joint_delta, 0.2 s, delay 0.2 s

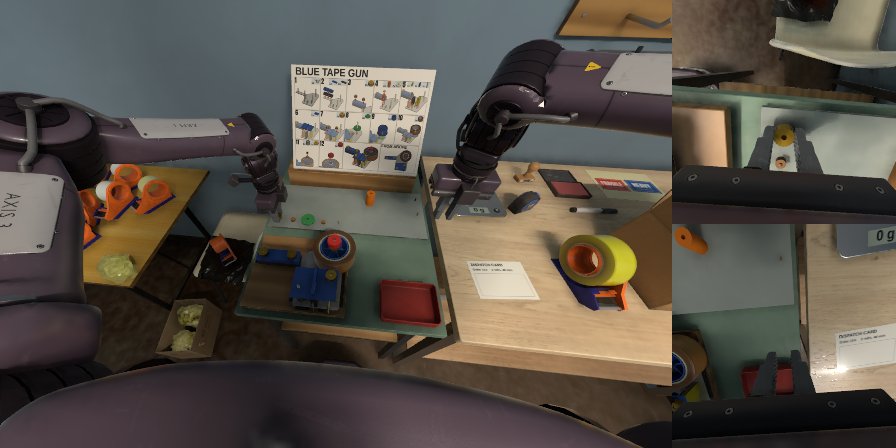R joints 129 39 -124 104 -75 26 -30, 484 -206 1042, 0 0 -100, 0 -100 0, 16. L joints 103 33 -124 79 -65 15 46, 562 237 890, 0 0 -100, 100 0 0, 24. Torso joints 735. Base. Head 6 53. Camera 131 8 1438, 60 6 -80, 10 -100 0

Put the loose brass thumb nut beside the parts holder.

L499499500498501500500515 B500500500 E501500
